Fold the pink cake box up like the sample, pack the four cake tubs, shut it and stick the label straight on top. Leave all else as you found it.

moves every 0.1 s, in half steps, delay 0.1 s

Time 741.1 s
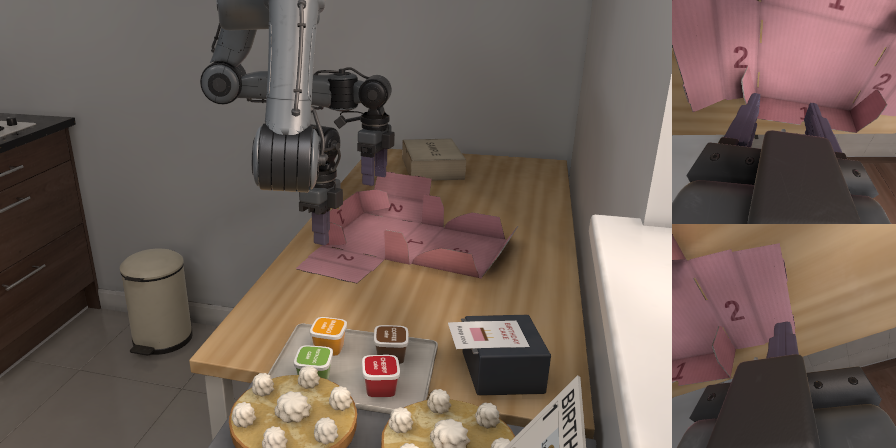C523 R490646556499600498452497412000e482571474 L523634622499600500452500412060e433571632

R484552468 L496596495
R488552473 L496594495
R492550482 L498578496
R496544491 L499558497
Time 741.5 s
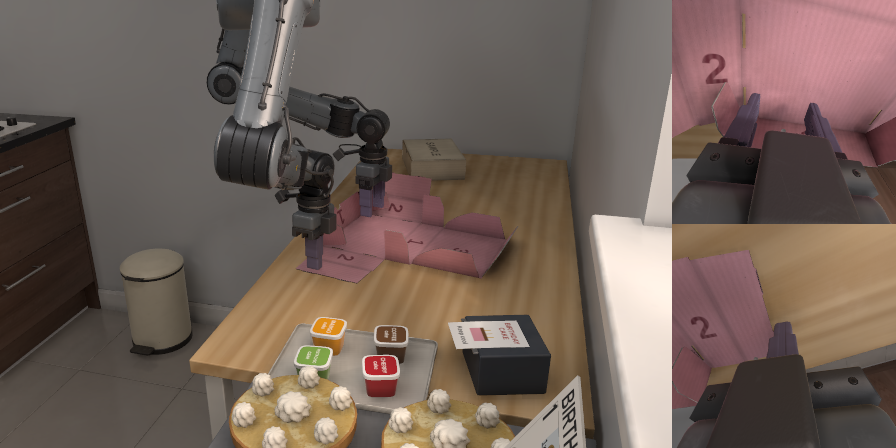C523 R487657550498600497452497412000e470568472 L521655621499600500452500412060e437572636

R499530497 L500536500
R500516500 L500518500
R500508500 L500506500
L500502500
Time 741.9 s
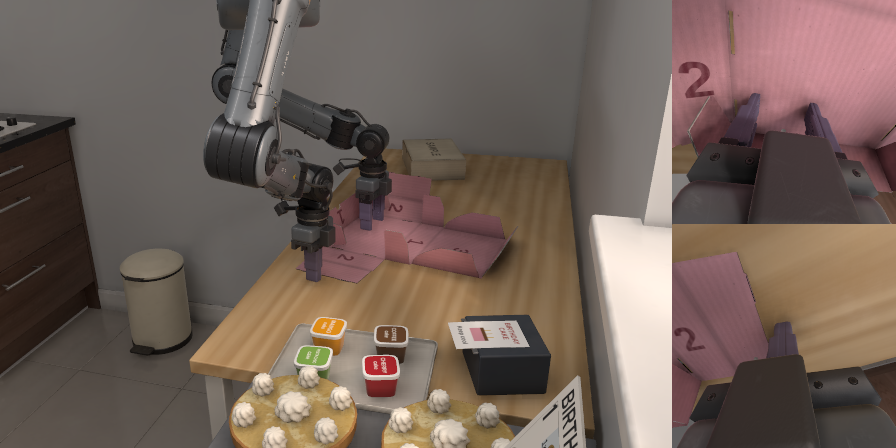C523 R487662549498600497452497412000e466567474 L521662621499600500452500412060e439573637

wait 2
R504504509 L500506500
R509500517 L500512500
R512500523500498500500
R511500518
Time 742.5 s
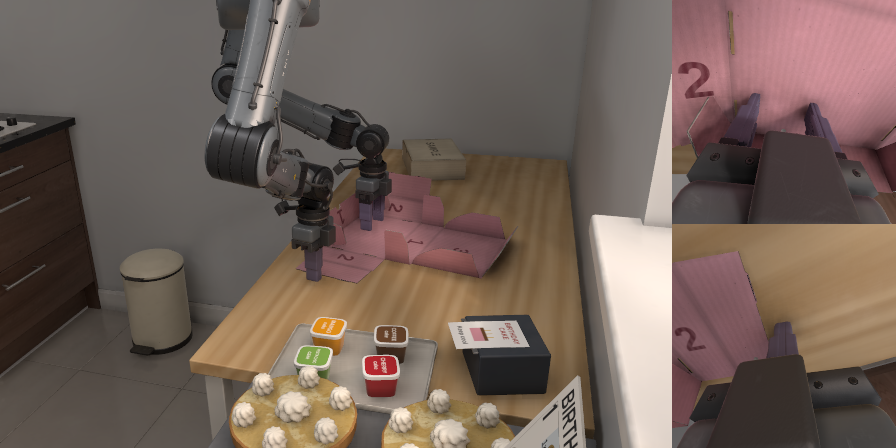C523 R488662551498600497452497412000e467569476 L521662621500600500452500412060e440573637

R508502514
R507500511
hold
hold
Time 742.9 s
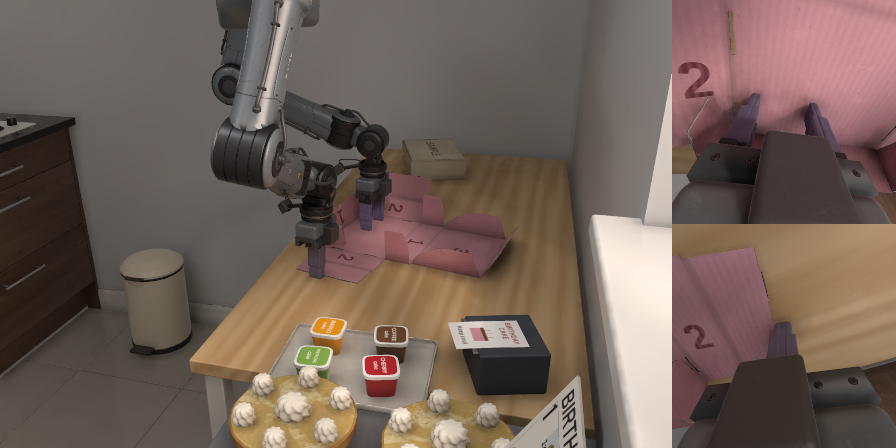C523 R488662552498600496453495412000e468569477 L521662621500600500452500412060e440573637

R507496511
R507490511
R507480511
R506470513
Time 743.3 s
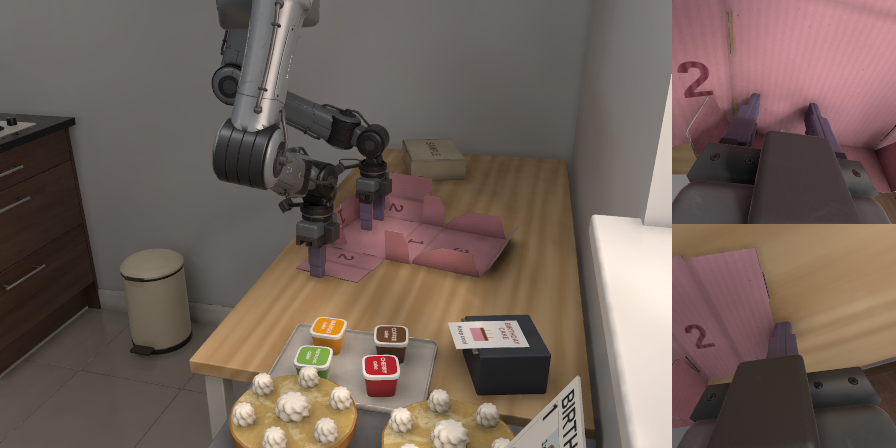C523 R489661553498600496453495412000e468570477 L522662621500600500452500412060e440573637

R509464517
R511464520
R512468523
R507476516
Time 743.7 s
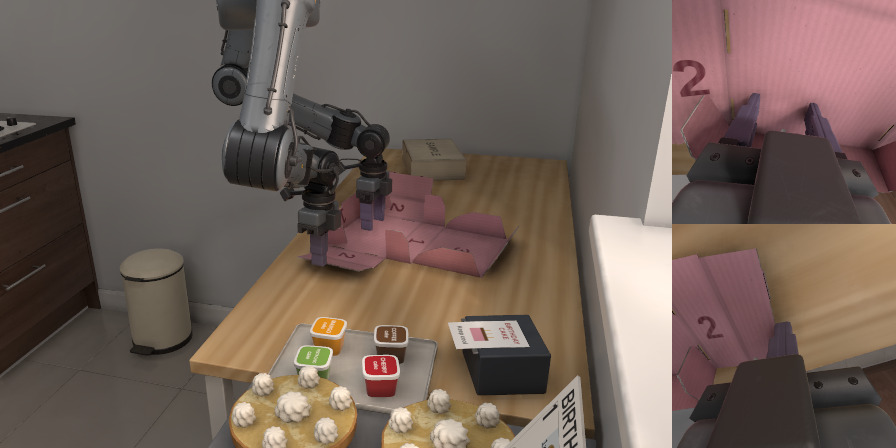C523 R490655555498600496453495412000e472570476 L522662621500600500452500412060e440573637

R497494498500500500500
R487512479499500502500
R483508470496500502500
R486496476497500501540
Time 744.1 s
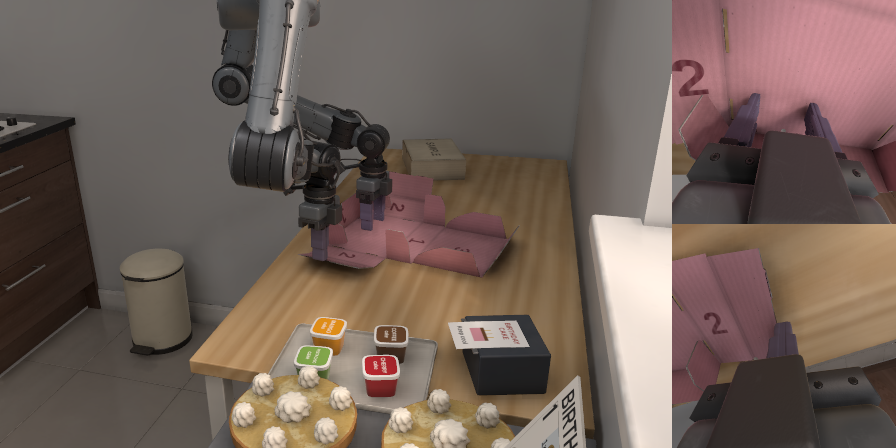C523 R490653554498600496453495412000e473570475 L522662621500600500452500412060e440573637

R512494519511500493540e500496491
R531498554523500488540e489502507
R523498545518500492540
R506498515506500497540
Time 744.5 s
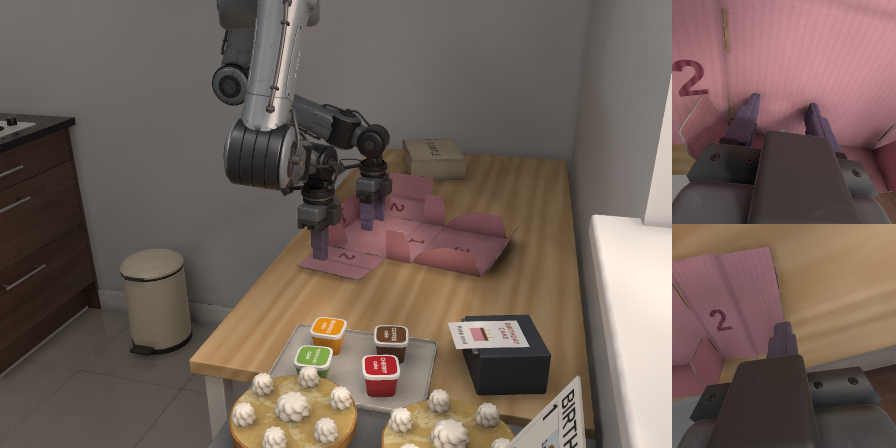C523 R492653559502600505453505412009e471569475 L522662621500600500452500412060e440573637

R500500500501500498540
R501500498500500500534
hold
hold
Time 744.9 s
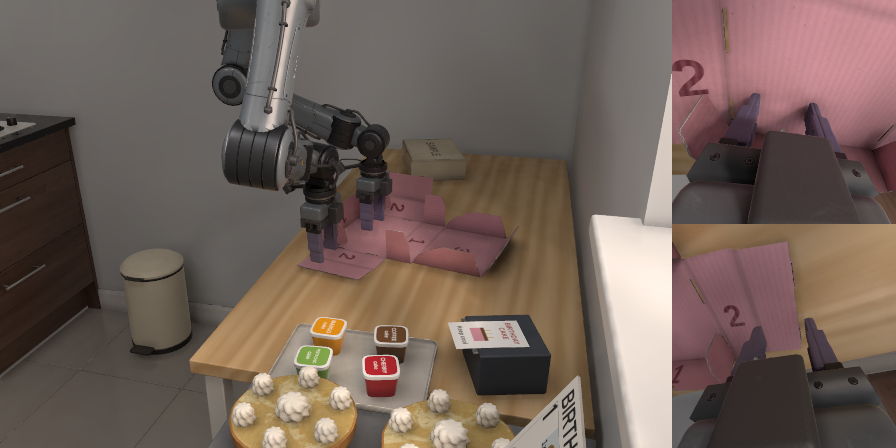C523 R493653560503600506453507412060e471569475 L522662621500600500452500412060e440573637

hold
hold
hold
R499502497
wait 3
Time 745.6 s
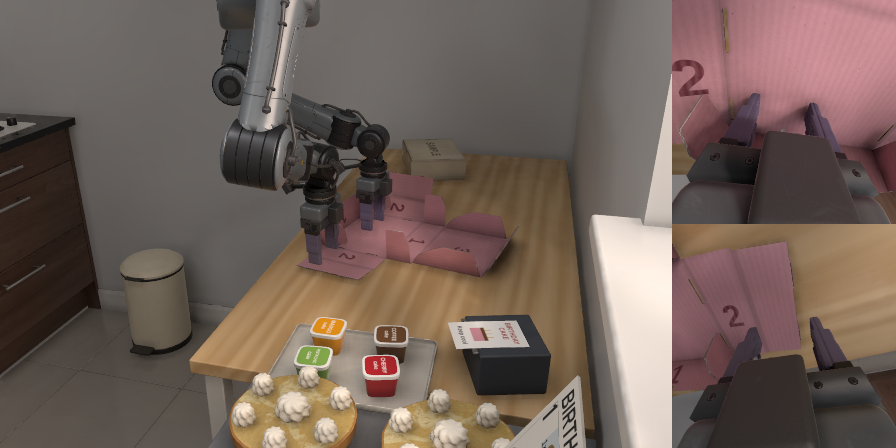C523 R492653560503600506453507412065e471569475 L522662621500600500452500412060e440573637

R507532504501502498500
R514560508
R513544514
R512508516
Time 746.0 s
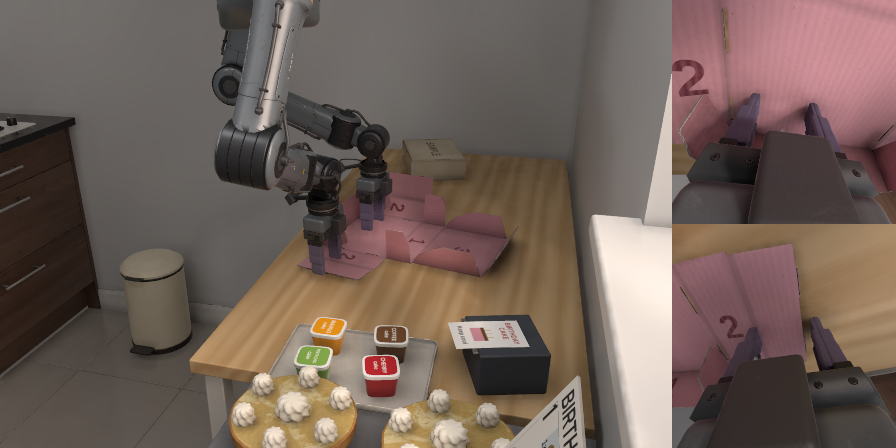C523 R494661561504600506452507412065e468570478 L522662621500600500452500412060e440573637

R509476517
R507458516
R511456520
R514464524
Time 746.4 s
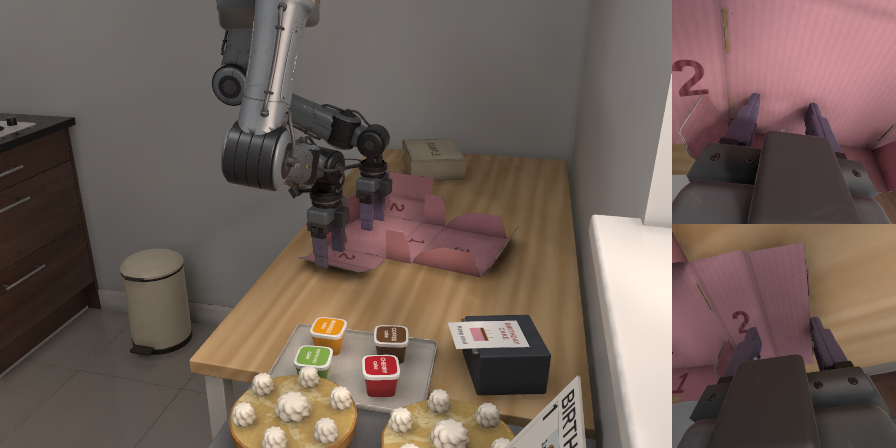C523 R496655564503600505452506412065e470571480 L522662621500600500452500412060e440573637

R513474526496500502500
R514482524493500505460
R511492518494500503460
R503496506497500501460
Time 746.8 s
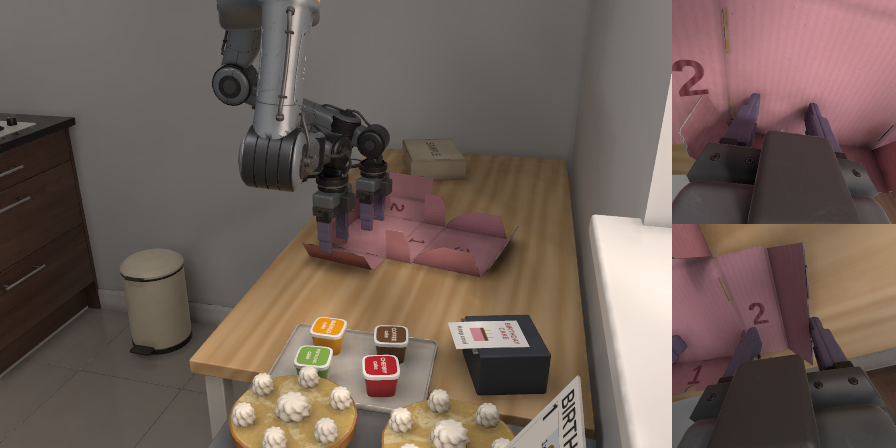C523 R498650569501600501452501412065e477574485 L522662621500600500452500412060e440573637

R501486503
R502470504500500500460
R507462508500500500460
R508460514
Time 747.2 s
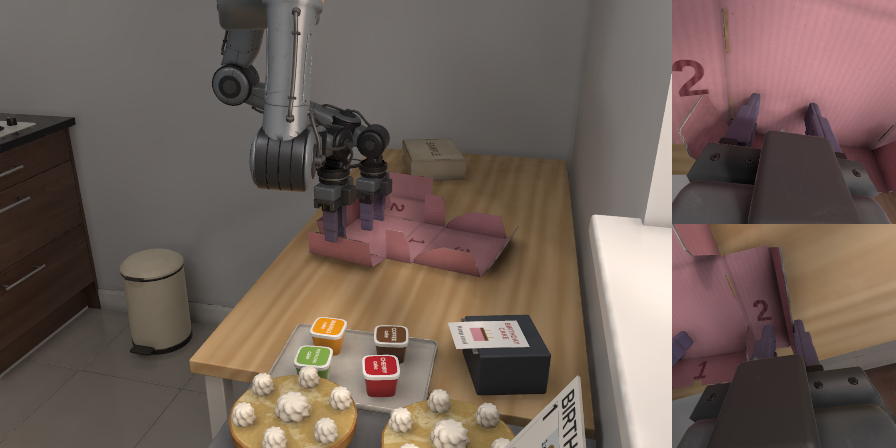C523 R499645570501600500452501412012e482574485 L522662621500600500452500412060e440573637

R511462520
R515464527
R520470534
R522476538
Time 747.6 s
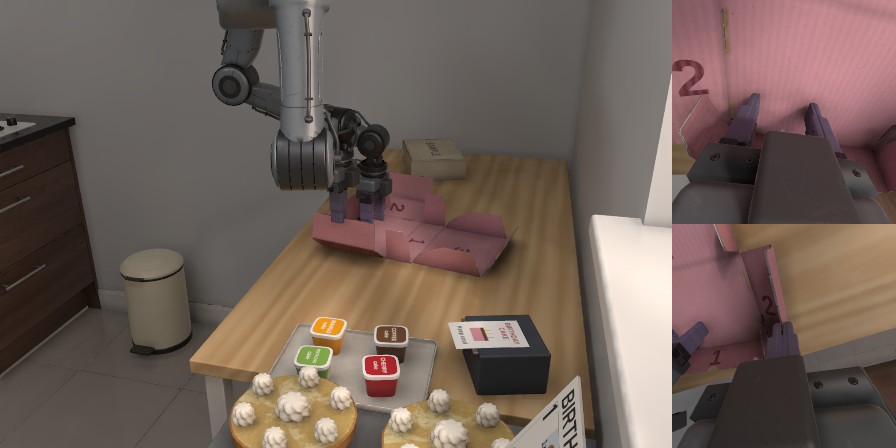C523 R501638574500600499452499412001e488575487 L522662621500600500452500412060e440573637

R522486538
R520494537
R517500530
R512504523504500498520
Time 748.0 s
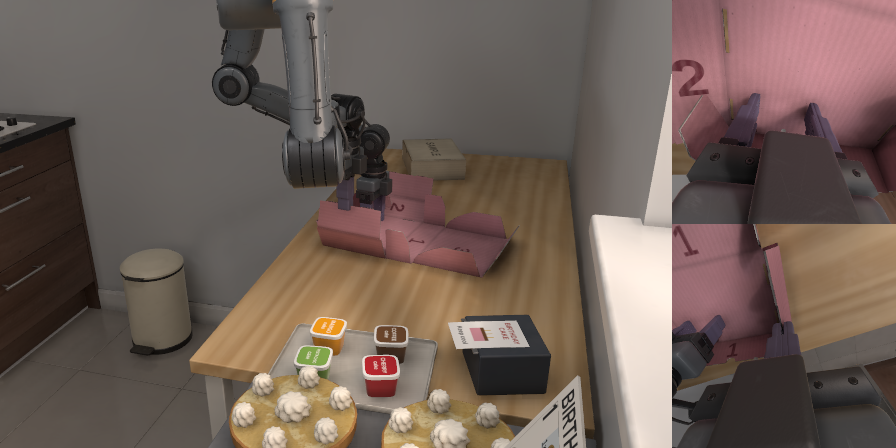C523 R505634581500600499452499412002e491577494 L522662621500600500452500412060e440573637

R506508513
R502510504
hold
hold
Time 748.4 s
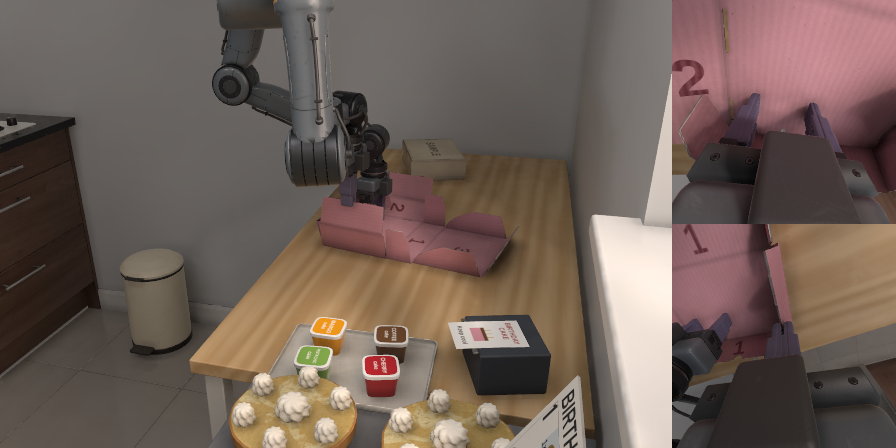C523 R506633583500600499452499412003e492577497 L522662621500600500452500412060e440573637

R500508500
hold
hold
R499496497500500500508
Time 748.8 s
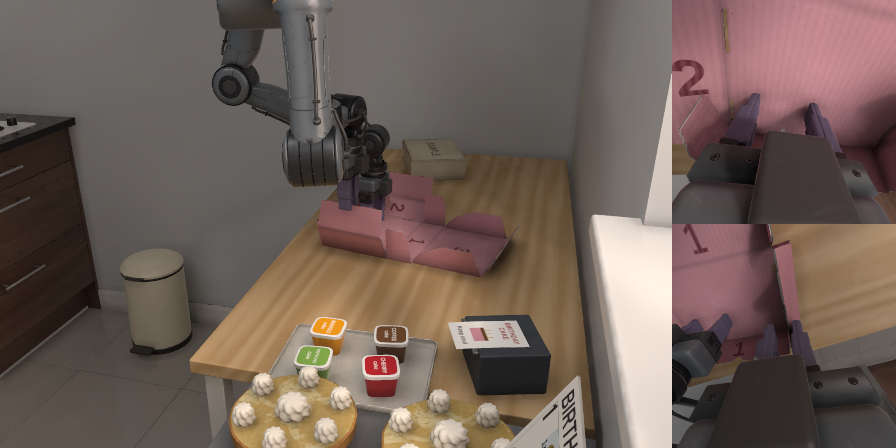C523 R506634583501600500452500412022e491577496 L522662621500600500452500412060e440573637

R496474491
R500456484500500500470
R537468471
R576490458
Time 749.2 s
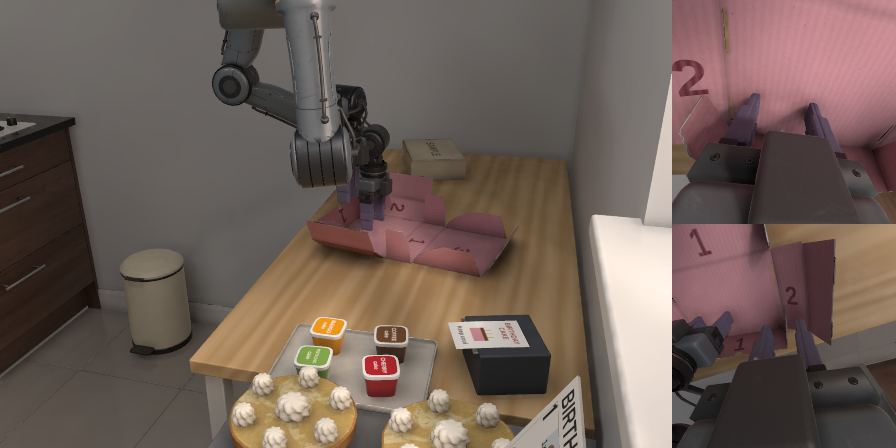C523 R509628580501600500452501412030e495576493 L522662621500600500452500412060e440573637

R592500451
R594502452
R596502453
R593508454
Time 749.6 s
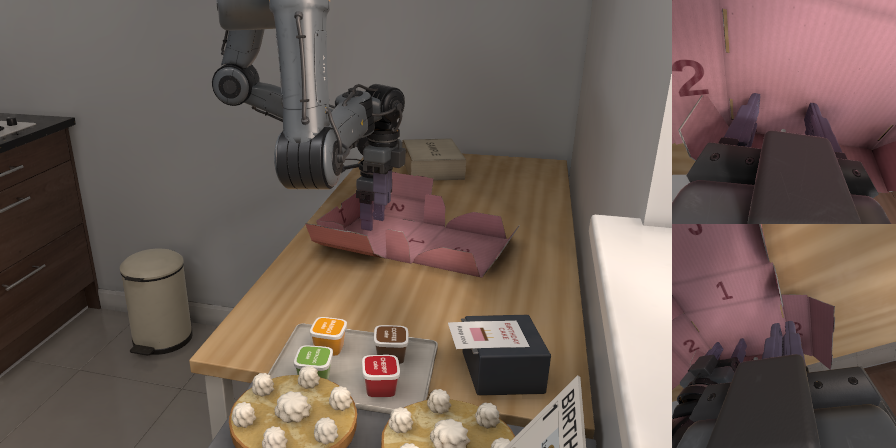C523 R527628571500600500452500412000e489576491 L522662621500600500452500412060e440573637

R580528460
R561550470
R533554482
R511546493
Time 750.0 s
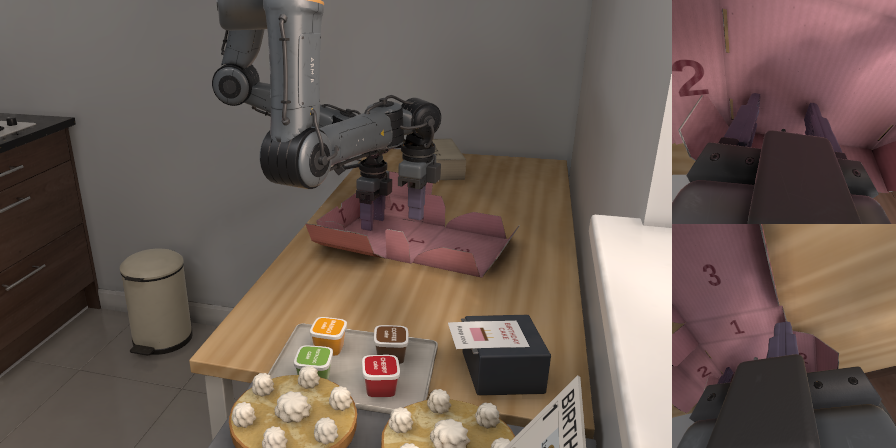C523 R543635563500600500452500412000e484577497 L522662621500600500452500412060e440573637

R501528498
hold
hold
hold
hold
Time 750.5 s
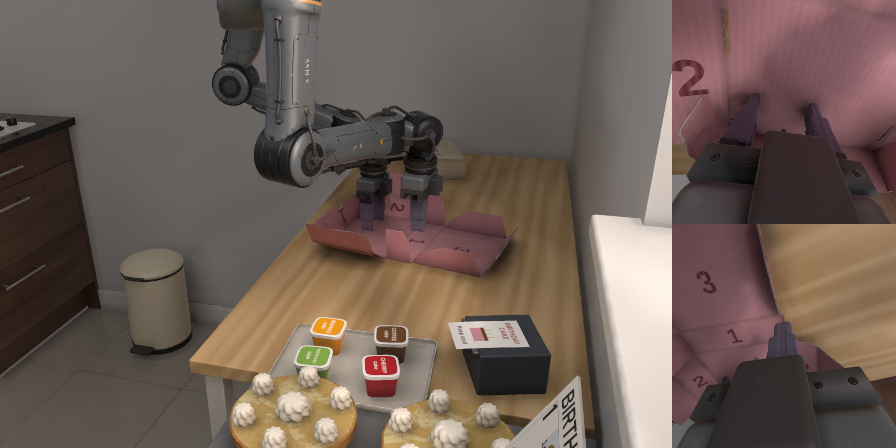C523 R543640562500600500452500412000e481577500 L522662621500600500452500412060e440573637

R502526501
R501548503
R496546502
R495530502
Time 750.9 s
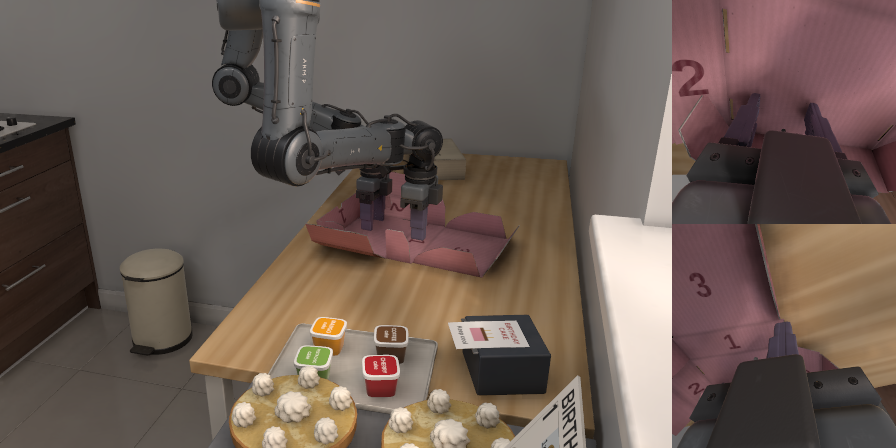C523 R544646563500600500452500412000e480577503 L522662621500600500452500412060e440573637

R491514504
R484500507498500496500
R483488509494500490500
R481480512491500483500
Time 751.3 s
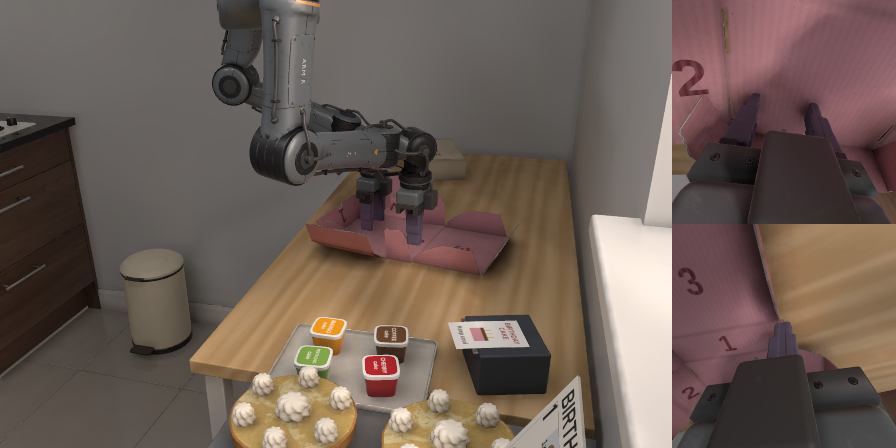C523 R541648564503600499452500412000e479577503 L522662621500600500452500412060e440573637

R475476516489500480500
R468478516486500476500e617486451
R462482518486500476500e632478474
R458488518486500476500e627474507
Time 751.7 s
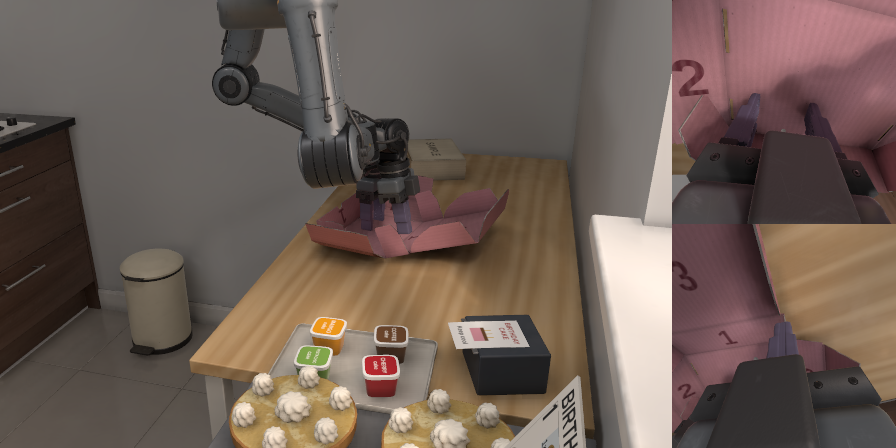C523 R536643568520597489452500412000e498576492 L522662621500600500452500412060e440573637

R452492519486500476500e610472542
R450498520485500473500e589474571
R450506523484500472500
R452512524484500472500 L496512500
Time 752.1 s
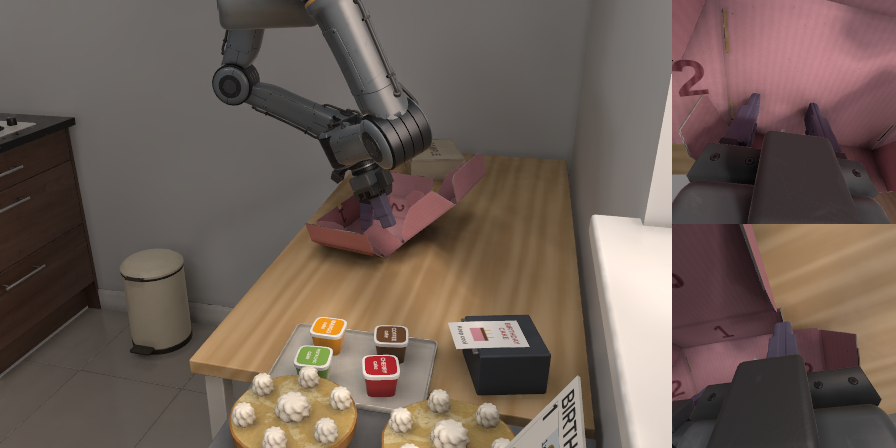C523 R528641571540589478452501412000e524569500 L522662621500600500452500412060e440573637

R458516522484498475500
R461520520486498476500
R473518515492498482500 L497488501500500500500
R487512507499496493500 L501446503498500496500
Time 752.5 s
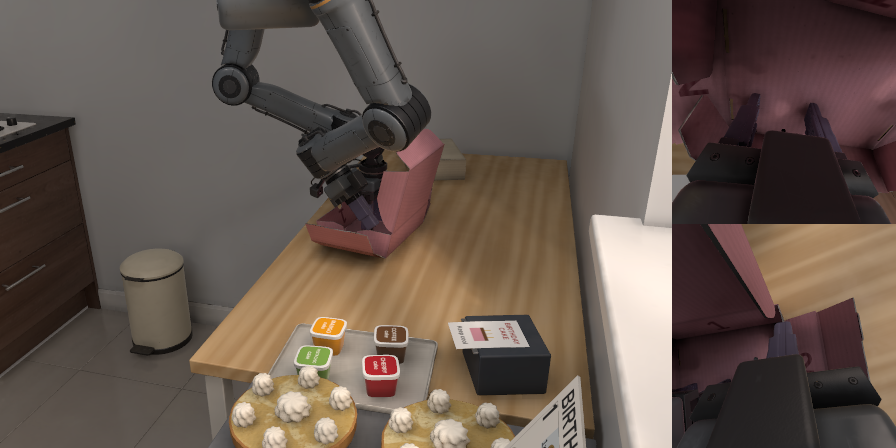C523 R519644576557576469452501412000e527567520 L522661621500600500452500412060e440573637

R495504502504496500500 L507432504
R496502502 L503462502e492496502
Le505500516
Le509500521
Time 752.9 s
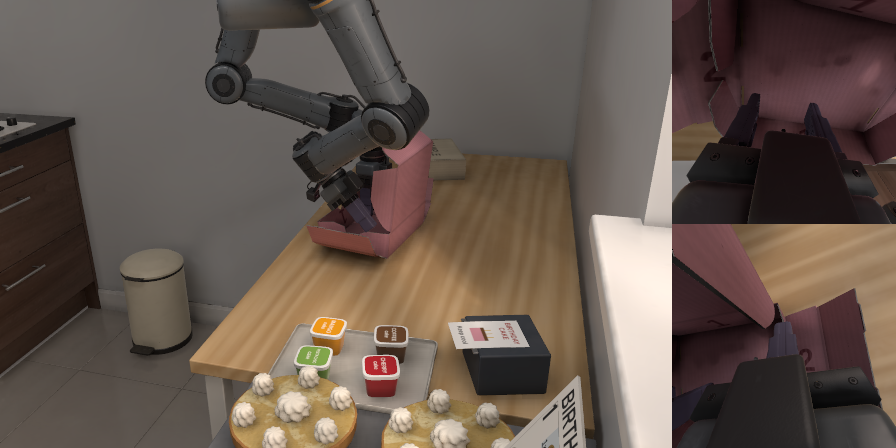C523 R519645576559575471454503411000e526567523 L522652621502600499452500412060e436572636

L503488502499500497466
L508454507497500494500
L515438513493500489500
L527456525489500480500e484496436
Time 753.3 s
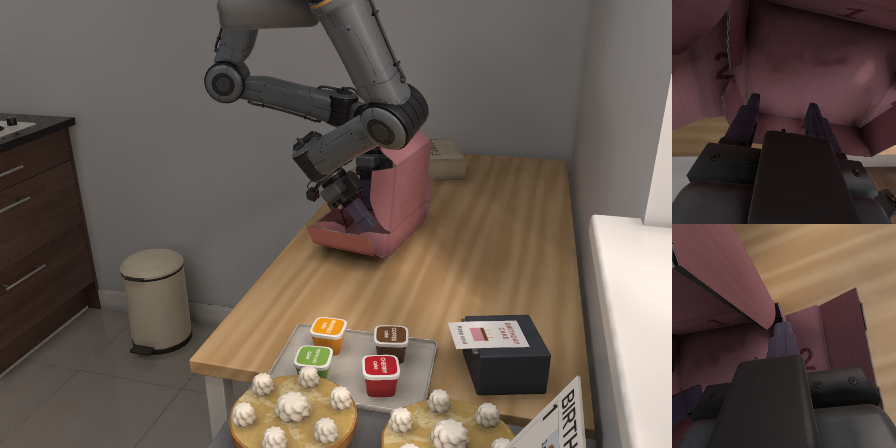C523 R519645576559576472454503411000e526567523 L524645623505600497452500412060e435571637

L536482534485500473500e497498441
L539494541485500471500
L540498539485500471500
R500500500496502500500 L536504534485500473500
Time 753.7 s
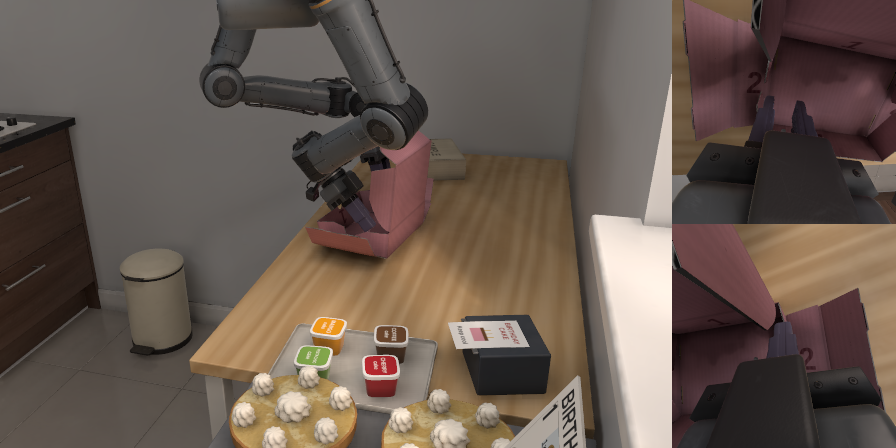C523 R519645576559576472454503411000e526567523 L532641631527595485452500412026e435571620

R500500500493504501500 L526506526488500477500
L513504514
R498502499500502500500
L501500498
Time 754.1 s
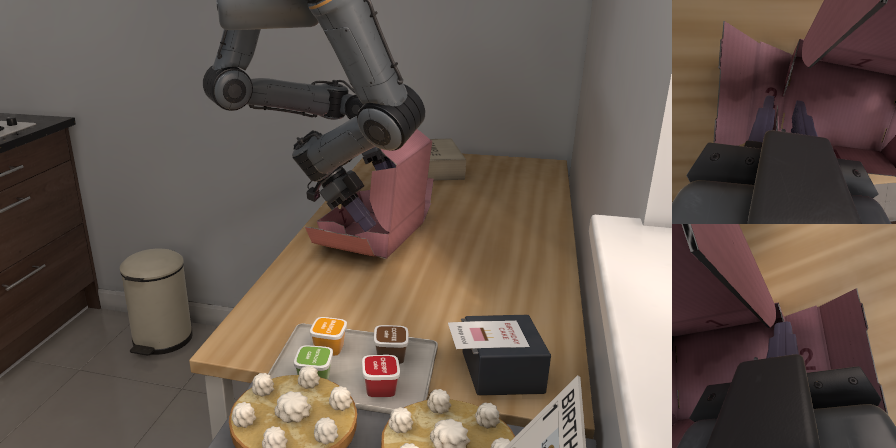C523 R519645576558575468452500412000e525568524 L536642635537591480452500412026e437572620

hold
L503506499
L516538488
L529568477
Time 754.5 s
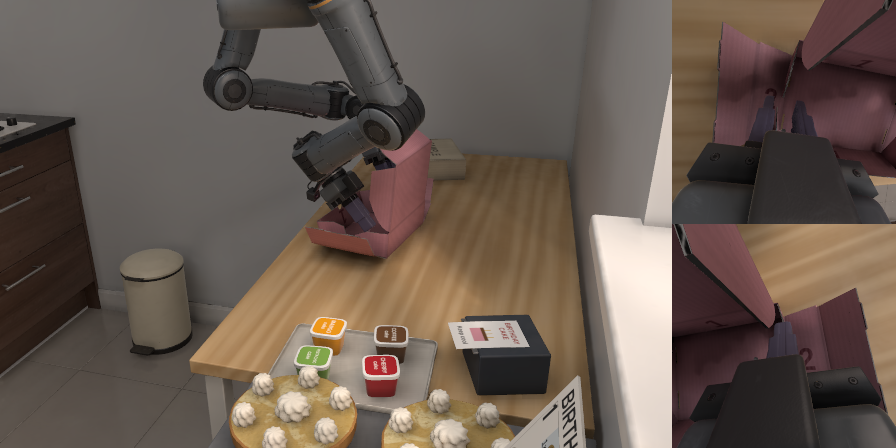C523 R518645576558575468452500412000e525568524 L537643634537591480452500412026e437572620

L528568479
L520550489501500498474
L507528492
L497508489
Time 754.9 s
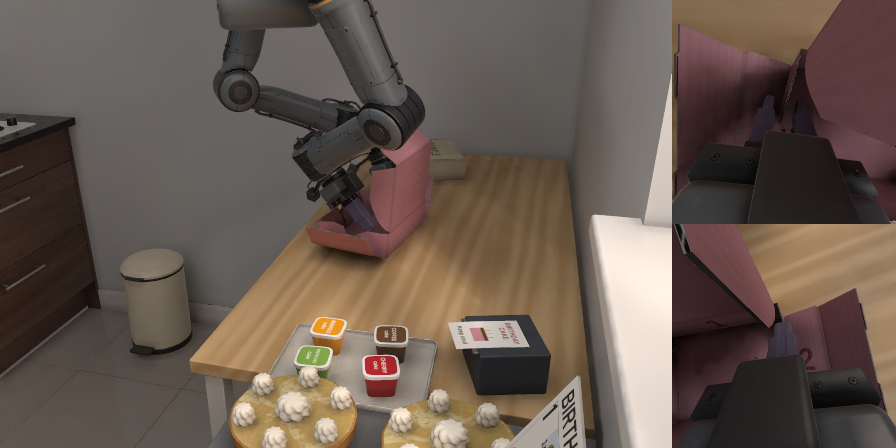C523 R519645576558575468452500412000e525568524 L542656630537591480452500412026e442574624

hold
hold
hold
hold
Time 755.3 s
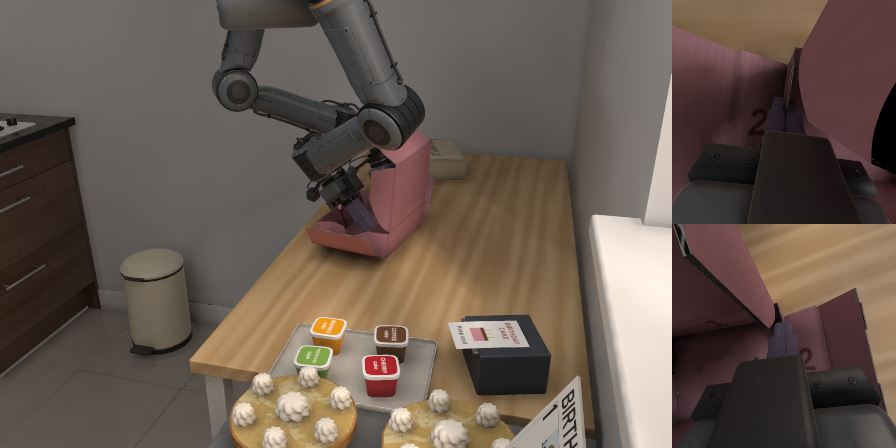C523 R518645576558575468452500412000e525568524 L541656629537591480452500412005e441574623

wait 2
R502500501
R505500503500498500500 L503500502500498500500 B499501498
R510502503 L505500503 B496501495
R510502503500498500500 L504500505498496499500 B494502492
R512502502500496500500 L503502506e508502490 B493503490
